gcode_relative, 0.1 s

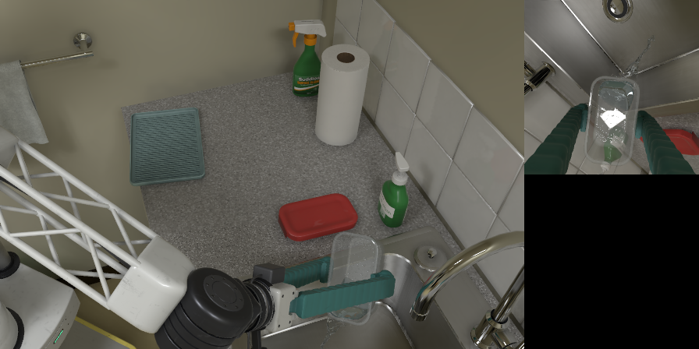R 887 309 114, 27 73 -63, -94 6 -33, 90. Camera 979 -234 955, -31 61 -73, 90 44 0

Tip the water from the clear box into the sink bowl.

G91 G1 X-2.3 Y-4.4 Z3.1 A3.5 B-1.3 C-0.3 S75.7
